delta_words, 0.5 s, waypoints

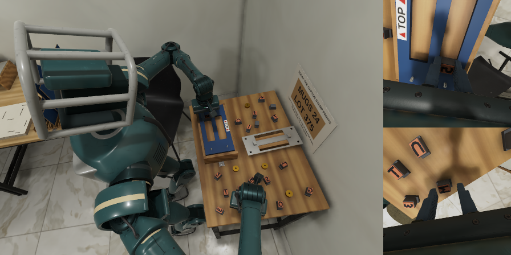R 87 806 145, 0 100 0, 96 0 -28, 37. L -35 771 542, 0 100 0, -99 0 -13, 23. Base. Camera 856, -12 84 54, 99 14 0

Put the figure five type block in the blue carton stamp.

R left 2 down 1 near 1 L left 1 down 2 away 1 tipaway 0 close 9
